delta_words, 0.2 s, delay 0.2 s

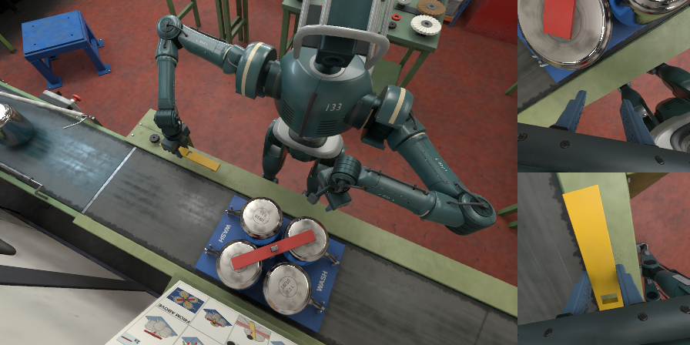R -303 893 532, -1 100 0, 44 0 90, 35. L 219 769 279, -1 100 0, -34 0 94, 50. Base. Camera 965, 1 90 44, 100 -1 0

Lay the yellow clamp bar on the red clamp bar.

R right 43 up 71 near 69 cw 6 close 35 L right 0 B500500500
